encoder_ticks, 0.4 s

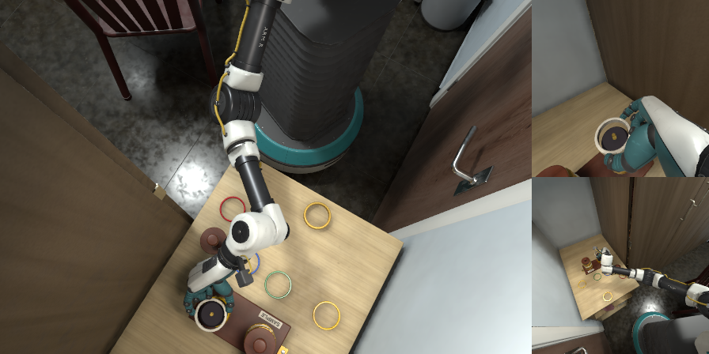R joints 30 44 66 -12 -73 125, 497 -721 132, 60 -37 -71, -53 -85 0, 43, tips 15 7 124, 15 86 125, 6 44 67, -10 41 59, -21 41 54. Torso joints 327. Base. Camera 516 -596 1080, -19 15 -97, 59 81 1
2384,2543,2797,1916,1223,3471,43,15,7,124,15,86,125,6,44,67,-10,41,59,-21,41,54,327,0,0,2048

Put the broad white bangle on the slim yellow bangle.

2374,2531,2780,1902,1244,3488,28,16,13,124,15,81,125,6,44,67,-10,41,59,-20,40,55,327,0,0,2048
